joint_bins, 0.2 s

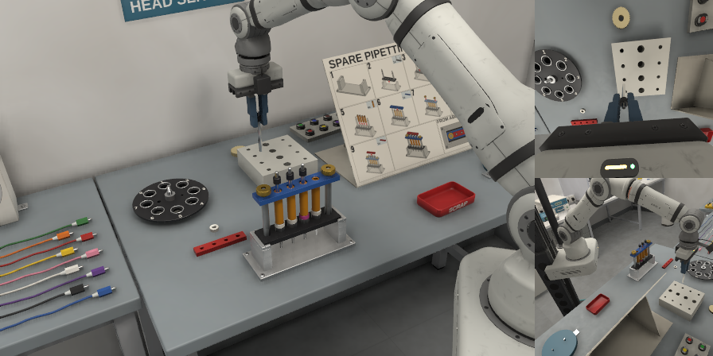R joints 35 47 67 1 67 11, 611 -379 160, 0 2 -100, -72 -69 -1, 13. Torso joints 484. Base. Camera 234 622 665, 29 -80 -52, -95 -31 -6

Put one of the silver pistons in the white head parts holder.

128 131 128 128 126 128 19 128 128 128 128
